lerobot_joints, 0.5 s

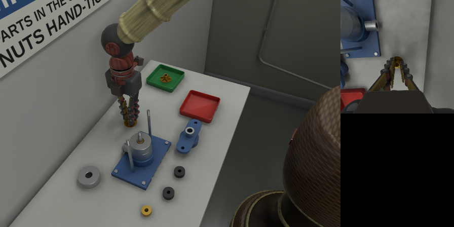R joints -24 39 28 66 0 46 -76, 670 291 34, 0 1 -100, 98 18 1, 15. Torso joints 261. Camera 229 692 670, 39 -56 -73, -82 -57 0
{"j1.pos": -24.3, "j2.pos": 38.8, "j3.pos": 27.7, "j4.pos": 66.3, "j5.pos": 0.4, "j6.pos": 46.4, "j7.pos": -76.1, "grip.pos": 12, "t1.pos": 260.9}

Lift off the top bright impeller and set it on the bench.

{"j1.pos": -24.3, "j2.pos": 38.7, "j3.pos": 27.8, "j4.pos": 66.4, "j5.pos": 0.4, "j6.pos": 46.2, "j7.pos": -76.1, "grip.pos": 21, "t1.pos": 260.8}
